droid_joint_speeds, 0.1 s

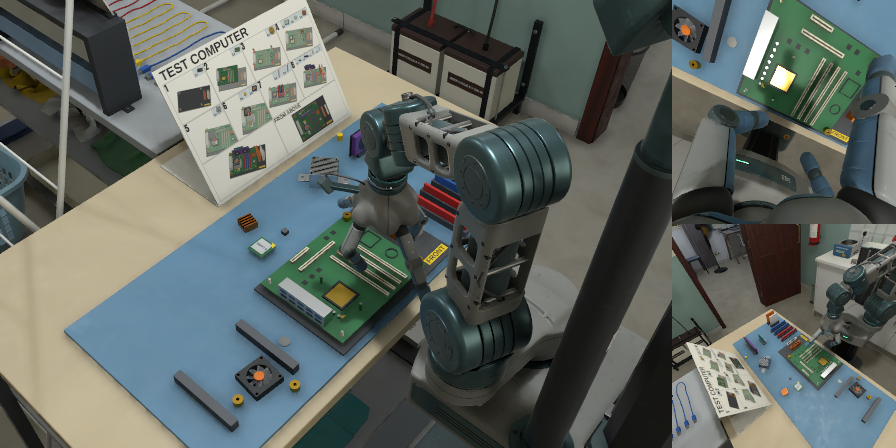R joints -84 108 -8 132 0 56 83, 311 60 163, 0 0 -100, -30 -95 0, 67, tips 0 -40 157, 124 0 138, 0 46 158, -124 0 138. Torso joints 579. Base. Camera -167 724 1070, 46 -52 -72, -75 -66 1

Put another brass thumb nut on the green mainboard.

[-0.23, -0.24, 0.00, -0.03, 0.00, 0.05, -1.40, 0.72, 0.000, 0.040, 0.000, 0.000, 0.000, 0.000, 0.000, -0.046, 0.001, 0.000, 0.000, 0.000, 0.000, 0.000, 0.000, 0.00]
